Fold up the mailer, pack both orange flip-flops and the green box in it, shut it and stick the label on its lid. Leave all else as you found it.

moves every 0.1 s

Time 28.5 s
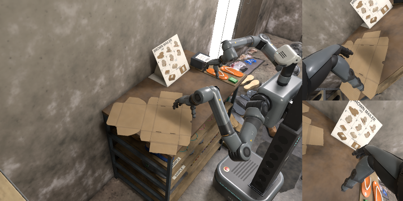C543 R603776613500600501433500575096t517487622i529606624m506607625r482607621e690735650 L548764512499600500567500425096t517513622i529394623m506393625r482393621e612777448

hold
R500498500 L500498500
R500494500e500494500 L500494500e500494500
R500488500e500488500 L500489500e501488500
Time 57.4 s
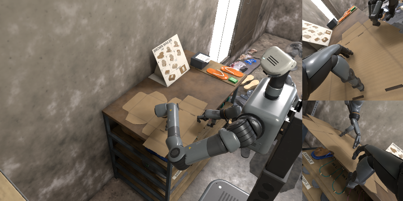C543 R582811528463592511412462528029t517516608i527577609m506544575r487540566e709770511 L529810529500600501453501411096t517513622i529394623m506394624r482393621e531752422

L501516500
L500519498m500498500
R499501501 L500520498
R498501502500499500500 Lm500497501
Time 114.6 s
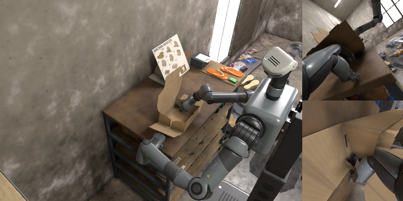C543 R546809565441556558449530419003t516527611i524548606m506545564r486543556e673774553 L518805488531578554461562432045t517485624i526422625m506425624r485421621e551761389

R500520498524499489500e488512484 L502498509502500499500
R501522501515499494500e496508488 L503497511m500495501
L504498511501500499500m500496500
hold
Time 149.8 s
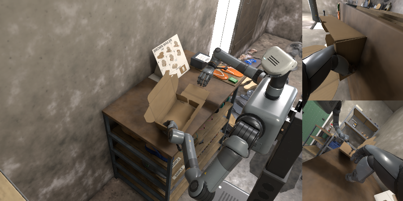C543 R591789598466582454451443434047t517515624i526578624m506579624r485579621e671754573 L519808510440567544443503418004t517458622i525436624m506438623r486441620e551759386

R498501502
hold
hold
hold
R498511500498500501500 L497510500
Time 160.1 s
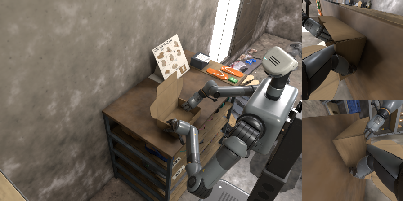C543 R558809562450578537439499421004t516539621i525558623m506559625r486561620e682767558 L521808513429564529444474421004t517458622i525436624m506438624r486441620e551765395

R501517502507499506500
R501518503507499507500
R501518503
hold
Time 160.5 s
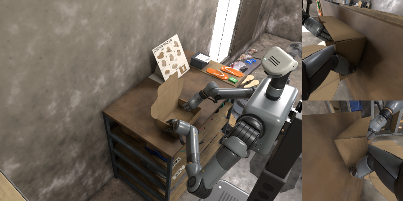C543 R558809562448575541438501421004t517538621i525558623m506559625r486560620e683768556 L521808513429564529444474421004t517458622i525436624m506438624r486441620e551765395

R501518503504498506500
hold
hold
R501517503t502517493i499491497m500493497r500499500 L498511499t502481491i499510497m500505498
R501516503t501506498i500497499m500497499 L498510499t501493497i500503499m500502499r500501500
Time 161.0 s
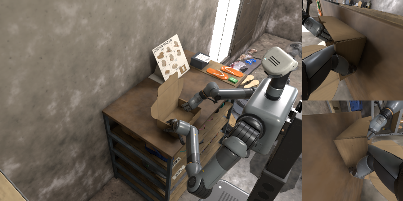C543 R558809562448575541438501421004t517538622i525558623m506559625r486560620e683768556 L521808512429564529444474421004t517458622i525436624m506438624r486441620e551765395

R501514503t500499500i500501500m500501500r500501500 L498508499t500501500i500499500m500499500r500499500
R501513503t500499500m500501500r500502500 L498507499t500501500i500499500m500499500r500498500
R501512502t500499500i500502500m500502500r500503500 L498506499t500501500i500498500m500498500r500497500
R501511502t500499500i500503500m500503500r500503500 L499505499t500502500i500498500m500498500r500497500
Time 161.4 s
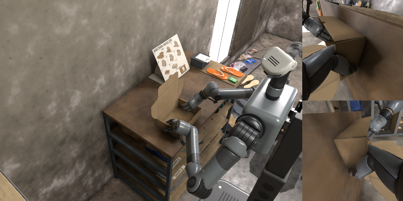C543 R558809562447574542439501421008t517536622i525560624m506560625r486562620e684768556 L521807512429564529444474421009t517460623i525433624m506436624r486440620e551765395

R501510502t500494500i501506500m500507499r499506500 L499504500t500508500i501495500m500494500r499494500
R501509502t500491501i501507501m500507500r500505501 L499501500t500520500i501487500m500489500r499490501
R501508501t500491501i500504501m500505500 L502491498t500528500i501484501m500485501r499489501
R501506501t500495501i500502501m500502500 L505480497501500501500t500525499i501489500m500490500r499488501
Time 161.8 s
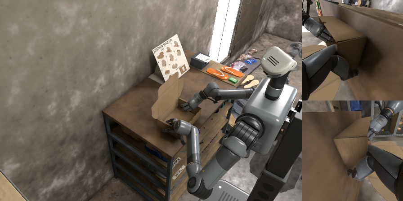C543 R557808562446573542439500421021t517529622i525566624m506567625r486567620e684768556 L521806512428562529445473421029t517472623i526425624m506428624r486432620e552765394

R501505501 L511470499501497496500t499510500i500496500m500496500
R502503501i500501500 L516466503500493490500t499499501i500502500
R504494499e506501496 L518474510499488483500i500503500
R506482498 L518485516499485478500i500504500
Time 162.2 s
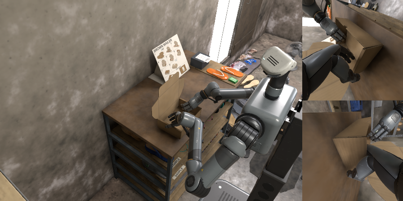C543 R558807562445572542439501420025t517526623i525567625m506568625r486568621e685768555 L527794512432570524449479417051t517487623i527418625m506421624r485422621e549765397

R508469497497501501500 L518492518499484476500t500498500i500503500
R510460497492504499500 L517493518499483475500
R509460502483509498500 L517494518499483475500
R508465510474513497500e501496504 L517496517499483476500
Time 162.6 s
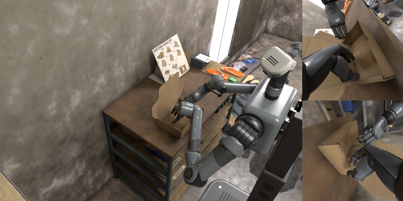C543 R562793561447576538436494424026t517526623i525568625m506568625r486568621e689764558 L535790520459591509466494406046t517484624i526422625m506421624r485422621e550771411

R507471513470515496500 L517501518499484476500
R506474514469516495500 L515506520499485477500
R506475515469515495500 L512520520499488482500
R506475515469515496500 L508532518499492488500
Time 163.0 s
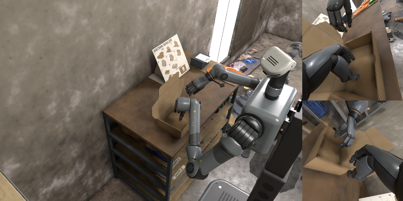C543 R565780566458590511419469450026t517526623i525568625m506568625r486568621e688764559 L544792528492600501489500401046t517484624i526422625m506422624r485422621e555776422

R505475514470516496500 L505538514500496494500
R503475514470516495500 L503537510
R500476514470515495500 L501529505
R496477514470515495500 L500520502
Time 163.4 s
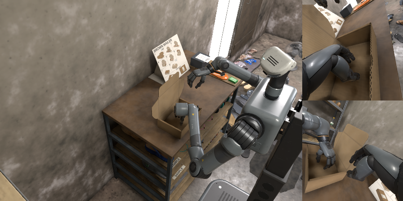C543 R567769572463590477409460488026t517526623i525568625m506568625r486568621e685764560 L546808533501600500494500400046t517484624i526422625m506422624r485422621e559778424

R490476514470516495500 L500514501
R484477514469516494500 L500516499
R476478514469516494500
R471479514470516493500 L499517498t501496500i500501500
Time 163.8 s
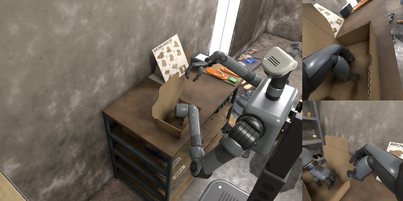C543 R562757576460574446408471528026t517526623i525568625m506568625r486568621e677764563 L546810534500600500495500400048t516487623i526423624m506422624r485422621e559778425

R470479514470516493500 Lt501492500i500503500m500501500
R470479511471515494500 Lt501488499i500505500m500502500
R469483502476513495500
R468489490482509496500 Lm500502500
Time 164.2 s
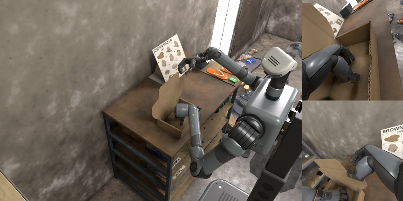C543 R550747580452550428416498555026t517526623i525568625m506568625r486568621e666763567 L546810534500600500495500400047t516487623i526423624m506423624r485422621e559778425

R473495483490505498500 Lt501489499i500504500
R480499483 Lt501491500i500503500
R489501490 Lt501493500i500502500m500499500
Lt501494500
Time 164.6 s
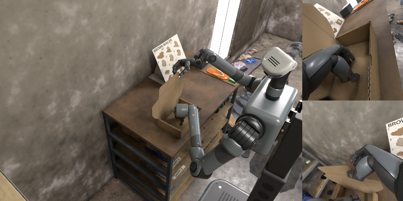C543 R540744572448542425420507560026t517526623i525568625m506568625r486568621e660764566 L546810534500600501495501400046t516486623i526423625m506424624r485422621e559778425

Lt501495500i500501500
Lt501496500
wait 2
R497502503 Lt501494500
R496503503 Li500501500
